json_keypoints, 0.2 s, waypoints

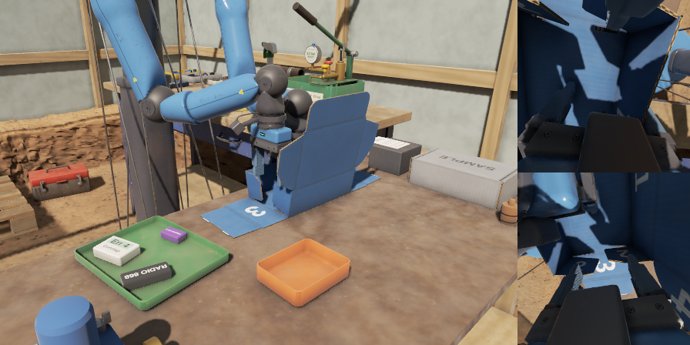R 505 -80 87, 0 0 -100, 99 -15 0, 78. L 465 23 18, -6 -16 -99, -99 16 3, 93. Base. Camera 1080 -767 440, -62 70 -36, 75 66 0
{"right": {"points": [504.8, -79.1, 206.9, 456.4, -72.3, 86.9, 553.3, -86.7, 87.0]}, "left": {"points": [472.0, 42.6, 136.6, 408.9, 32.4, 20.3, 520.7, 14.0, 16.5]}, "base": [0.0, 0.0, 0.000]}

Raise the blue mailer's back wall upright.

{"right": {"points": [502.6, -79.3, 192.3, 466.9, -73.9, 72.3, 538.3, -84.7, 72.3]}, "left": {"points": [476.4, 42.3, 131.0, 409.1, 32.4, 16.8, 521.3, 14.0, 9.2]}, "base": [0.3, 0.1, 0.000]}
